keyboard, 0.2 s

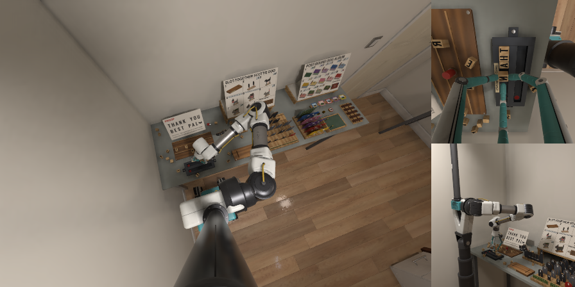R -122 1080 282, -12 99 -3, -21 -6 -98, 19, tips 0 -18 199, 16 10 200, -9 5 197. Base. Camera 1141, 0 93 36, 100 0 0

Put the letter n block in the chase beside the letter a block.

> x16
